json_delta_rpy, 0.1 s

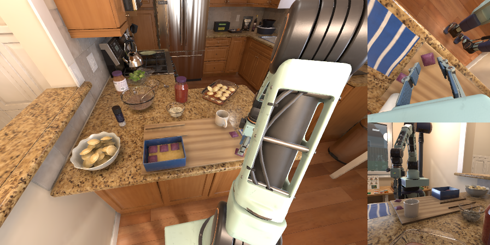R 379 -240 981, 0 1 -100, -82 57 1, 56. Base. Camera 2 121 1552, 72 -12 -68, -16 -99 0

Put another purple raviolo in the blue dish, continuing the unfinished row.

{}
